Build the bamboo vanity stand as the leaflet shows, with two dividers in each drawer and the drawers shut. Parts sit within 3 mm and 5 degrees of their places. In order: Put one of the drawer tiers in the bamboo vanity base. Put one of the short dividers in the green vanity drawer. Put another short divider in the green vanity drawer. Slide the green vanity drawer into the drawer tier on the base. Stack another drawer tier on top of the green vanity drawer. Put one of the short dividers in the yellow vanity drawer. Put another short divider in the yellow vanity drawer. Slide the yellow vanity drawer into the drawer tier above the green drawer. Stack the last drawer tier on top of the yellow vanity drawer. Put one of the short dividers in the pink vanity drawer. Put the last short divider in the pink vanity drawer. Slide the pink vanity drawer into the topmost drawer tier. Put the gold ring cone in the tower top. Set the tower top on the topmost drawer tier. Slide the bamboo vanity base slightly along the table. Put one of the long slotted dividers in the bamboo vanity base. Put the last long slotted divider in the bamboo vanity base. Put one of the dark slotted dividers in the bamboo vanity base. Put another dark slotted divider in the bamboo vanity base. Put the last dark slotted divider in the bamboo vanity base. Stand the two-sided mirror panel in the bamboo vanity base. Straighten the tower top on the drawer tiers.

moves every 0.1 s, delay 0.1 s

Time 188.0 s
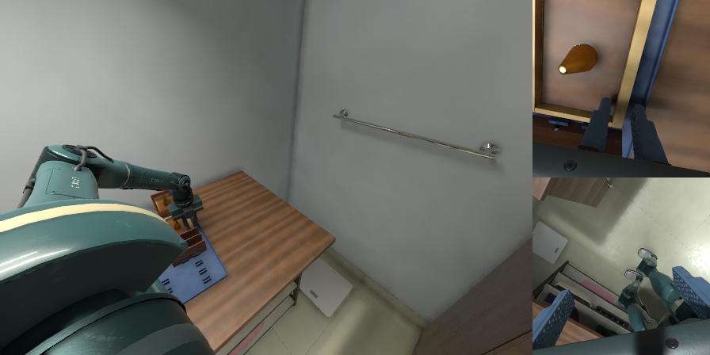C534 R609554248500600499500499400110e605496174 L428652385500600501582500557021e410550328 E540534

L500506500
hold
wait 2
L500500500500500500479
hold
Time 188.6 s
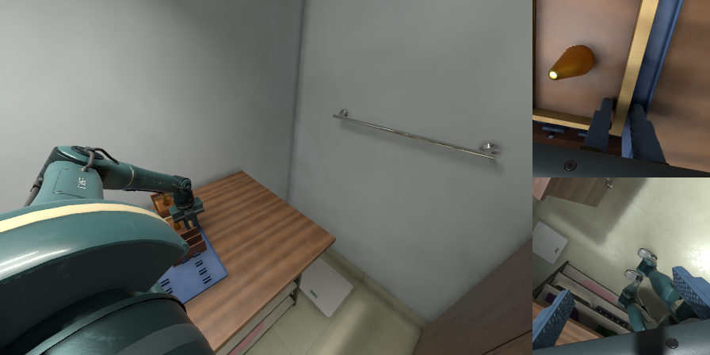C534 R609554248500600499500499400110e605496174 L428653385500600501582500557021e411550329 E540534

hold
hold
hold
hold
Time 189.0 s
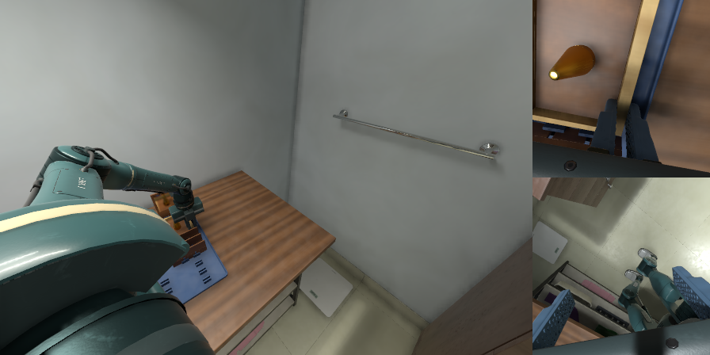C534 R609554248500600499500499400110e605496174 L428653385500600501582500557011e411550329 E540534

L500494500
L500485500
L500472500
L500459500
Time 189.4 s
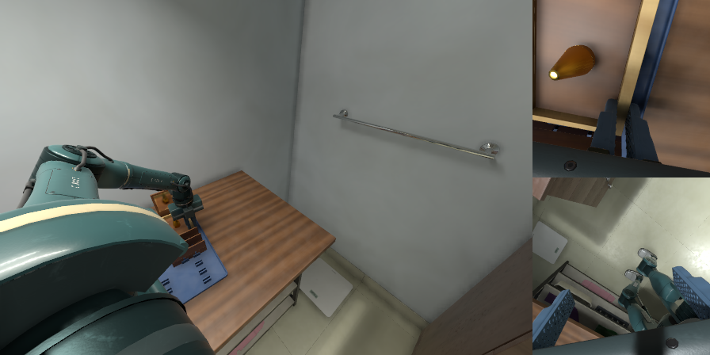C534 R609554248500600499500499400110e605496174 L428647385500600501582500557011e408548326 E540534

L500450500
L500446500
L500444500
L499444500
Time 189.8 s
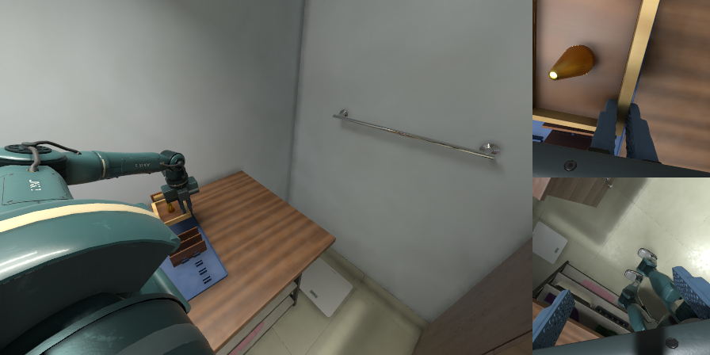C534 R609554248500600499500499400110e605496174 L428623385500600501582499557011e400544318 E540534

L488453501499504500500e492500489
L471469504500511500500e494502490
L461483506500515500500e496502493
L462492506500514500500e498500496
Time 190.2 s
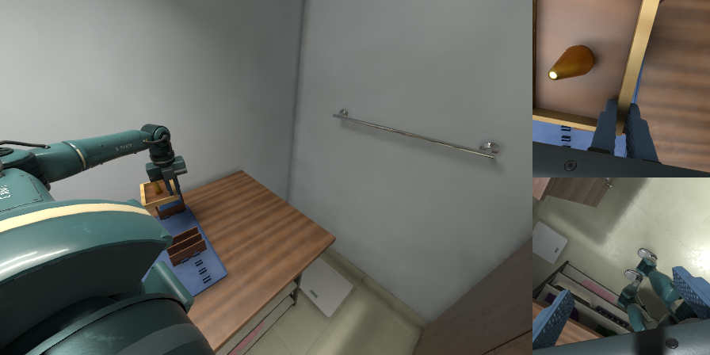C534 R609553248500600499500499400110e605496174 L417607386501600501589499545011e397544314 E540534

L470497505500511500500e500500498
L478498504500508501500e501500500
L487498502500505501500e501501500
L495499501
